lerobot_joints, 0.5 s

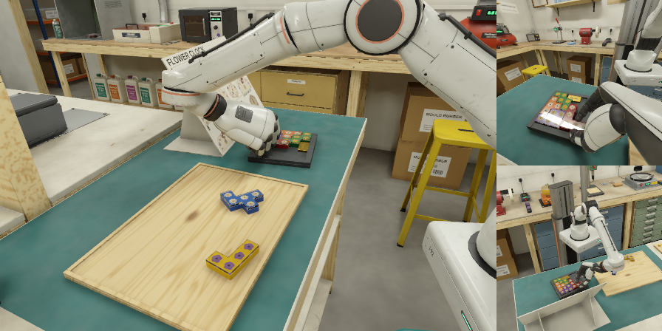R joints 18 48 67 -79 126 144, 546 -355 39, -10 -58 -81, -99 16 0, 9, tips 21 46 176, 22 87 178, 9 64 89, -14 61 79, -31 60 72. Torso joints 466. Camera 468 472 424, 13 -87 -48, -99 -13 -3
{"j1.pos": 18.0, "j2.pos": 48.4, "j3.pos": 67.3, "j4.pos": -79.3, "j5.pos": 126.3, "j6.pos": 143.8, "grip.pos": 6, "thumb_x.pos": 21.5, "thumb_y.pos": 45.6, "thumb_z.pos": 176.3, "index_x.pos": 21.9, "index_y.pos": 87.0, "index_z.pos": 178.0, "middle_x.pos": 9.4, "middle_y.pos": 63.9, "middle_z.pos": 88.9, "ring_x.pos": -14.3, "ring_y.pos": 61.0, "ring_z.pos": 79.0, "little_x.pos": -31.3, "little_y.pos": 59.8, "little_z.pos": 71.9, "t1.pos": 466.0}

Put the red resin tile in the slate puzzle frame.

{"j1.pos": 18.1, "j2.pos": 48.7, "j3.pos": 66.9, "j4.pos": -79.5, "j5.pos": 126.5, "j6.pos": 143.6, "grip.pos": 8, "thumb_x.pos": 21.5, "thumb_y.pos": 43.7, "thumb_z.pos": 176.3, "index_x.pos": 22.1, "index_y.pos": 88.5, "index_z.pos": 178.1, "middle_x.pos": 9.2, "middle_y.pos": 63.1, "middle_z.pos": 89.5, "ring_x.pos": -14.7, "ring_y.pos": 60.7, "ring_z.pos": 79.4, "little_x.pos": -30.7, "little_y.pos": 59.7, "little_z.pos": 72.0, "t1.pos": 466.0}
